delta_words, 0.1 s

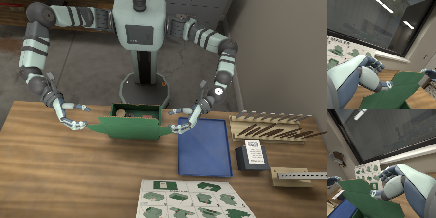R -241 574 221, 97 25 -3, -2 -7 -100, 40, tips 13 13 104, 18 66 105, 4 65 105, -10 67 102. L 72 570 215, -97 25 -1, 2 8 100, 40, tips 12 -13 104, 17 -66 105, 3 -66 105, -11 -66 102. Base. Camera 1687, 7 91 41, 100 -7 0

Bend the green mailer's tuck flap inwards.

R down 3 near 3 tipaway 0 open 1t500500500i500500500m500500500r500500500 L left 1 down 2 near 3 tipaway 0 close 1t500500500i500500500m500501500r500501500 B500500500
